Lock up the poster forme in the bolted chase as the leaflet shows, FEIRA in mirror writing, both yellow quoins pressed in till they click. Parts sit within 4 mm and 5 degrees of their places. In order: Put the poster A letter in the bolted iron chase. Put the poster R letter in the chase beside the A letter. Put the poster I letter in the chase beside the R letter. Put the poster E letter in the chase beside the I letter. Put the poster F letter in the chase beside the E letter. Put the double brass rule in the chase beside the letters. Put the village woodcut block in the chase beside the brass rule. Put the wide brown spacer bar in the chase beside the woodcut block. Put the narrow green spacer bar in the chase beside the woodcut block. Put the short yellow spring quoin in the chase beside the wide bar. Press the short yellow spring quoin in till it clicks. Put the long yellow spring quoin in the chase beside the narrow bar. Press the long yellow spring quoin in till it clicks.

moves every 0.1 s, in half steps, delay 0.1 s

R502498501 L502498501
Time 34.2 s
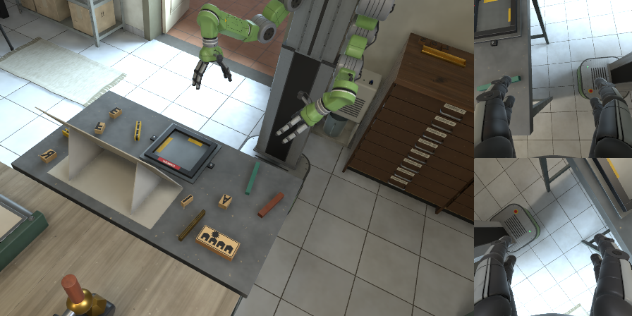C548 R501722550514597480413502451126t518426647i518574647m482574647r482426647e550688606 L577722489452586517553513584126t518574647i518426647m482426647r482574647e634688548

R488502506501498506500 L500494493502498501500
R469508512505494513500e495496497 L496488478503492502500
R446510518509490521500e492492494 L494480464504486505500e496494485
R425512523512484531500 L490470451507478507500e493492465
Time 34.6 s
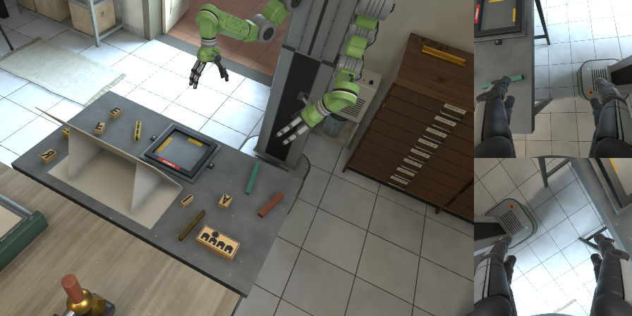C548 R496723551508598483414498448126t518426647i518574647m482574647r482426647e549688606 L576720486450585516549512586126t518574647i518426647m482426647r482574647e633687546

R406510529518480540500 L492462443510470510500
R390504534522478545500 L493452434511464513500
R380494537525476547500 L495446430508456516500
R378486541528474550500 L495442430509452519500
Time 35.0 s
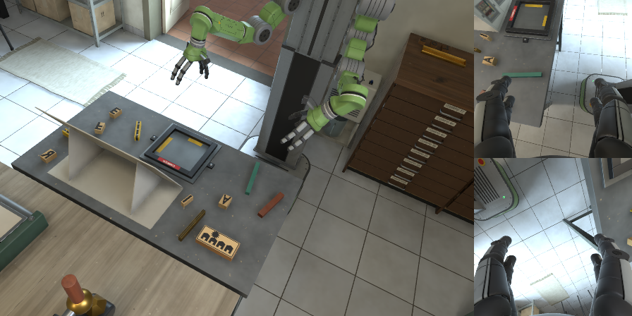C548 R474725558483598496426484435126t518426647i518574647m482574647r482426647e545689603 L574712473441580510527508596126t518574647i518426647m482426647r482574647e632685538

R377472538531472549500 L496440433508450520500
R380462535534472549500 L496442436506450519500
R380452530537472548500 L497446442504452518500
R384444525538472549500 L497454449503458517500
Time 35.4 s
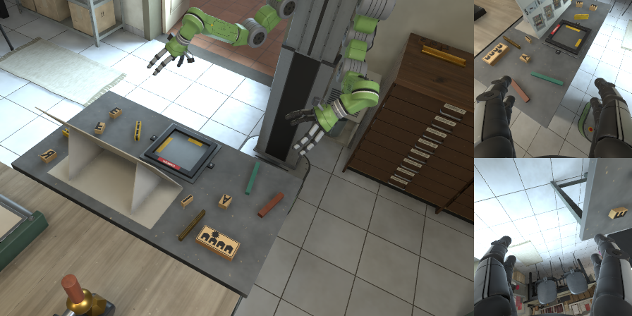C548 R447719566451586511447480417126t518426647i518574647m482574647r482426647e540691599 L572700458430571492491503600126t518574647i518426647m482426647r482574647e632683534

R389434522540470548500 L500462458500466514500
R395426516542470547500 L499472470497474510500
R400416510545472547500 L500482483498484506500
R407412503546472545500
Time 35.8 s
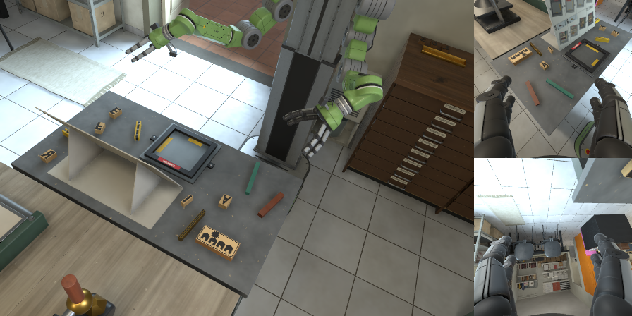C548 R423705570423561519471494404126t518426647i518574647m482574647r482426647e534692596 L571692449428565476469500595126t518574647i518426647m482426647r482574647e632682533

R416408494548472544500
R423406487550472543500
R432404479551474541500
R441406473551474541500
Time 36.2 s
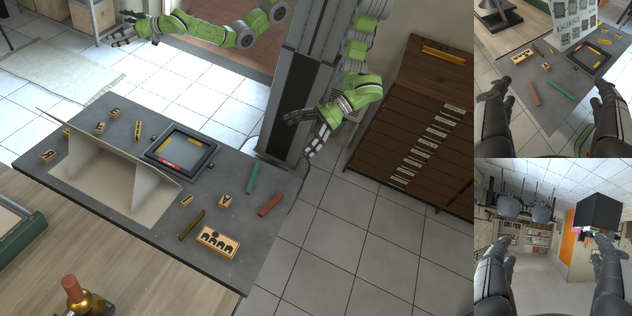C548 R403682567405524517490528404126t518426647i518574647m482574647r482426647e526691593 L571692448428564475467500595126t518574647i518426647m482426647r482574647e632682533

R449406464553474540500
R457410457554474538500
R466414451554476538500
R474420447554476538500
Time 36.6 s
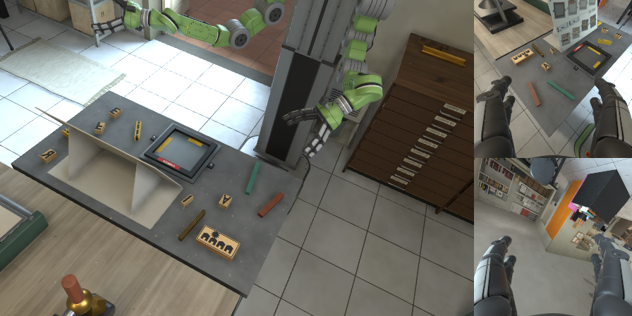C548 R393665559400497505494557418126t518426647i518574647m482574647r482426647e522690591 L571692449428564475467500595126t518574647i518426647m482426647r482574647e632682533

R480428442555476537500
R485434435555476537500
R491440433555476537500
R498448430557478538500
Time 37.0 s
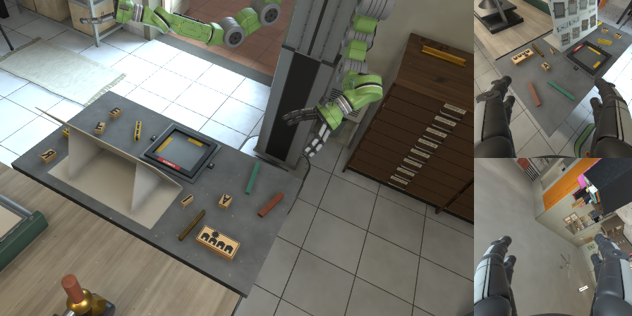C548 R388650546405474483487582445126t518426647i518574647m482574647r482426647e516688589 L571692449428564475467500595126t518574647i518426647m482426647r482574647e632682533

R504460429558478536500
R508470427556476535500
R511480429556476535500
R514490432556476535500
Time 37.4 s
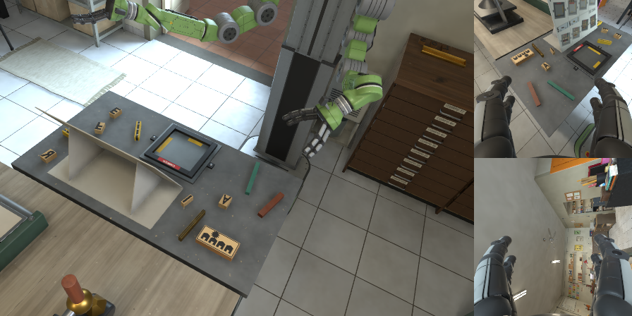C548 R389642529418464456471593478126t518426647i518574647m482574647r482426647e510683588 L571692449428564475467500595126t518574647i518426647m482426647r482574647e632682533

R519502432557476533500
R521510436557476533500
R523520443556476535500
R524528449556474535500
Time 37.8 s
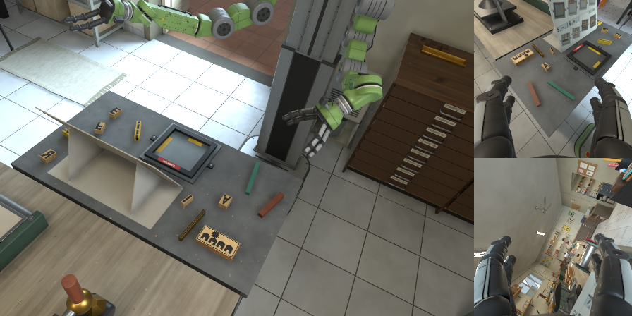C548 R392643514436470430449586509126t518426647i518574647m482574647r482426647e504678587 L571692449428564475467500595126t518574647i518426647m482426647r482574647e632682533

R527538455556472532500
R528544464557472531500
R529554474557472531500
R527556482557470531500 L504498501
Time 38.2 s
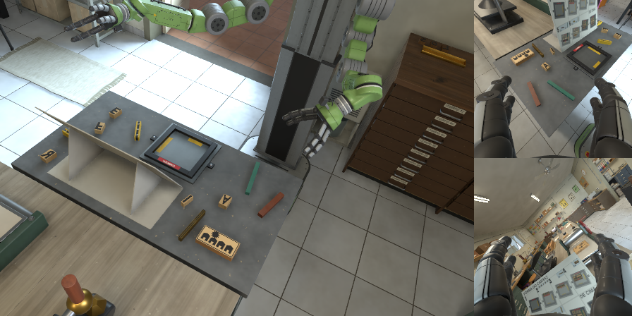C548 R398653505456489411428563528126t518426647i518574647m482574647r482426647e498674587 L571692449428564475467500595126t518574647i518426647m482426647r482574647e632682533

R528562495555468529500
R527566507555466529500
R526570519556464528500
R526568529555464527500
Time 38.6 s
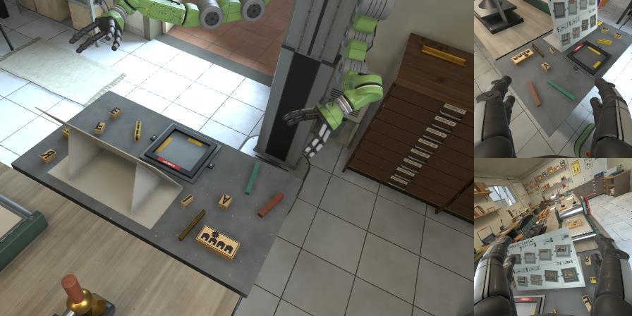C548 R404668504476519405410533529126t518426647i518574647m482574647r482426647e492669587 L572692448428564475467500595126t518574647i518426647m482426647r482574647e632682533

R524568542554464524500
R523566553554462521500
R520558561550462519500
R516548560543466516500
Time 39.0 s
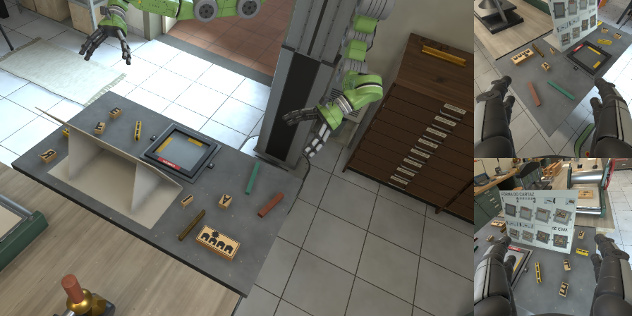C548 R409684513495552415401509511126t518426647i518574647m482574647r482426647e486662588 L571692448428564475467500595126t518574647i518426647m482426647r482574647e632682533

R513536554536472511500
R512524545529480508500
R508512530518488506500
hold
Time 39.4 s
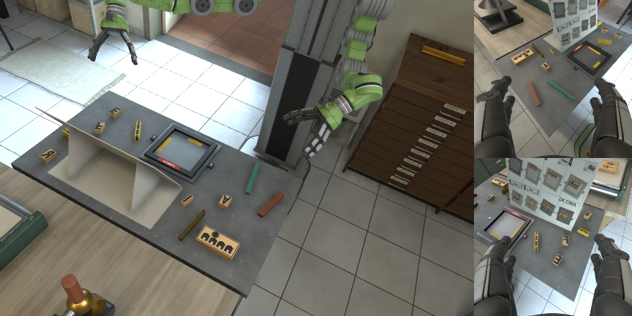C548 R411692524504571429400500494126t518426647i518574647m482574647r482426647e483657589 L571692449428564475467500595126t518574647i518426647m482426647r482574647e632682533

hold
R503498500500498500500
hold
R503496502500500500500
